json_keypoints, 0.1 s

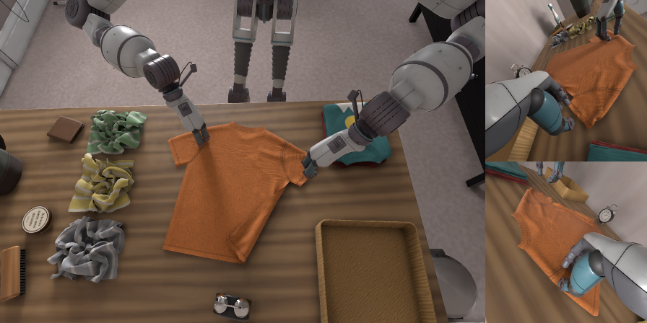R 518 -138 801, 0 0 -100, 76 65 0, 26, tips 22 35 153, 30 83 154, 6 81 154. L 604 283 866, 0 0 -100, -62 79 0, 31, tips 21 -33 153, 30 -85 154, 6 -83 155. Base. Camera 964 157 1641, -39 -13 -91, -19 98 -6
{"right": {"points": [518.2, -138.3, 921.2, 500.4, -153.4, 801.2, 535.6, -123.3, 801.2], "thumb": [21.8, 35.4, 152.5], "index": [29.6, 83.3, 154.0], "middle": [5.7, 81.0, 154.2]}, "left": {"points": [603.8, 282.6, 986.2, 587.9, 302.7, 866.2, 619.1, 262.7, 866.1], "thumb": [21.3, -32.9, 153.1], "index": [30.0, -84.7, 154.4], "middle": [5.9, -83.3, 154.6]}, "base": [0.0, 0.0, 0.000]}

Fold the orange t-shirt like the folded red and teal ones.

{"right": {"points": [518.4, -138.3, 920.6, 500.4, -153.6, 800.6, 535.8, -123.2, 800.5], "thumb": [22.2, 36.1, 152.4], "index": [29.7, 83.6, 154.1], "middle": [5.7, 81.5, 154.4]}, "left": {"points": [598.4, 280.3, 982.2, 585.4, 300.0, 862.4, 609.1, 262.1, 861.9], "thumb": [22.3, -38.9, 152.1], "index": [30.0, -80.7, 153.4], "middle": [5.9, -81.3, 153.6]}, "base": [0.0, -0.1, 0.000]}
